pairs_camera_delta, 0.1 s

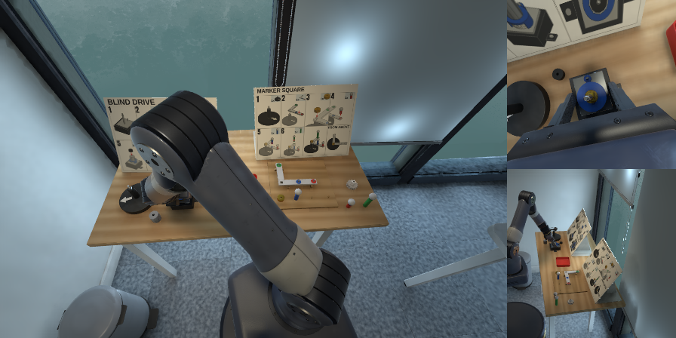R -267 89 778, -5 15 99, 100 -5 5, 65. Head -14 52. Camera 719, 0 -61 -79

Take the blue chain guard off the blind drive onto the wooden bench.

position x=+0 y=+0 z=-1 grip=-21
